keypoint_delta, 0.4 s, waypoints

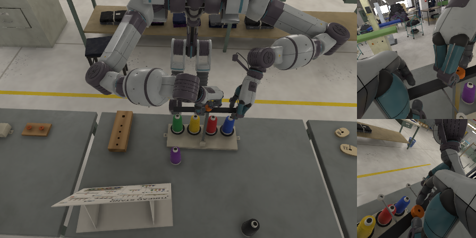R 132 769 603, 5 100 4, 89 -7 46, 17, tips 23 32 133, 29 84 136, 8 56 87. L 236 788 601, -35 93 -12, 3 13 99, 21, tips 24 -29 134, 25 -87 135, 9 -54 93. Base. Camera 1850, 0 81 58, 100 0 0

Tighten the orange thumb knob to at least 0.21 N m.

R500500500510499505490501494t486508500i512490499m500500499 L500500500500501504500500495t500500500i500500500m499500500 B500500500
